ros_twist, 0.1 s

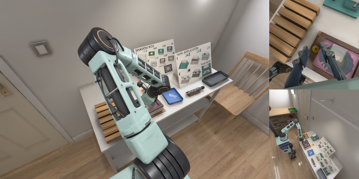R 419 -155 107, 38 29 -88, 67 -74 5, 40. Base. Head -29 46. Camera -10 97 767, 61 -33 -72, -48 -88 0

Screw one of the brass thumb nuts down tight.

twist: {linear: {x: 0.019, y: 0.011, z: 0.043}, angular: {x: -1.07, y: 0.85, z: 1.50}}
gripper: {position: 0.040}
cmd_vel: {linear: {x: 0.000, y: 0.000}, angular: {z: 0.00}}
head: {pan: 0.00, tilt: 0.00}
